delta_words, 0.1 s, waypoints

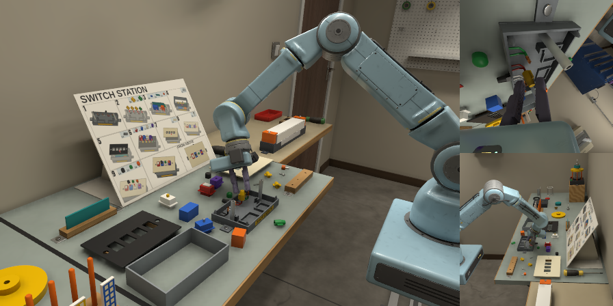R 58 382 794, 22 83 -51, 93 -33 -14, 19. Camera 437, 2 34 94, 100 -5 0

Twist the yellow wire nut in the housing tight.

R left 1 up 3 near 6 tipaway 16 cw 22 tipright 5
